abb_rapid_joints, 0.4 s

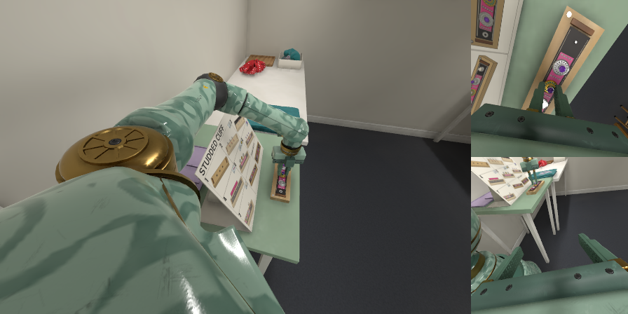R joints -39 41 10 128 -93 52 -95, 276 -215 70, 42 81 -42, 89 -45 3, 110. L joints 91 54 -111 86 109 -75 -69, 500 363 43, 0 0 -100, 84 -54 0, 20. Torso joints 332. Base. Head 60 45. Camera 109 71 571, 35 62 -70, 87 -50 0
T_ROB_R: MoveAbsJ [-39.1,41.4,10.5,128.2,-93.1,52.5,-94.6], vmax, fine, tool0;
T_ROB_R: g_MoveTo 110.0;
T_ROB_L: MoveAbsJ [91.0,54.3,-111.0,86.0,109.1,-75.0,-68.8], vmax, fine, tool0;
T_ROB_L: g_MoveTo 19.6;
Set_torso [331.8];
Set_base [0.0,0.0,0.0];
Set_head [60.1,44.6];

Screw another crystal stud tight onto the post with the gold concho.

T_ROB_L: MoveAbsJ [92.8,54.0,-113.7,86.2,109.6,-73.4,-17.8], vmax, fine, tool0;
Set_base [0.1,0.0,0.0];
